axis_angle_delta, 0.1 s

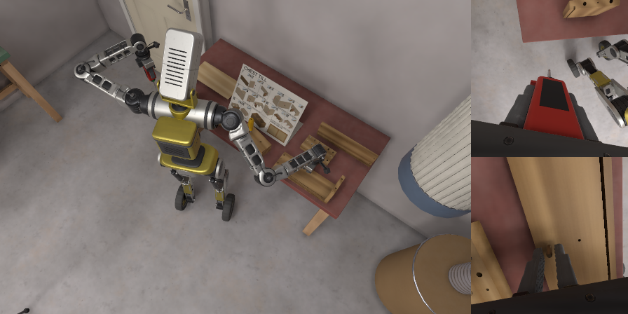R 72 -633 45, 0 0 -100, -90 43 0, 16. L 308 284 311, 0 0 -100, -68 -73 0, 42. Base. Camera -656 -424 1580, 42 11 -90, 23 -97 -2

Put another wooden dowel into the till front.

right position: 0.0 -0.1 0.4; rotation: -0.92 -0.40 0.03 0.1
left position: 0.0 0.0 0.1; gripper: 3.2
base: 0.0 0.0 0.0
